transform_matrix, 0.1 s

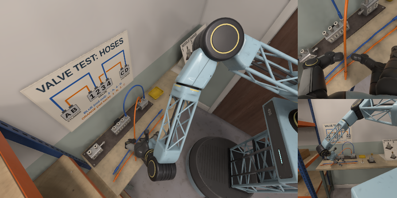R 751 191 92, 56 -46 -69, -81 -49 -32, 19, tips 0 -22 158, 30 124 157, 0 20 160, -30 123 159. Camera 624 401 831, 16 -55 -82, -96 -30 1
matrix: 0.193 -0.808 0.556 0.751 -0.739 -0.493 -0.459 0.191 0.645 -0.322 -0.693 0.092; gripper: 0.019; thumb: 0.000 -0.022 0.158; index: 0.030 0.124 0.157; middle: 0.000 0.020 0.160; ring: -0.030 0.123 0.159

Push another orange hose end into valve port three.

matrix: 0.197 -0.891 0.409 0.747 -0.771 -0.398 -0.496 0.220 0.605 -0.218 -0.766 0.082; middle: 0.000 0.021 0.161; ring: -0.030 0.125 0.157
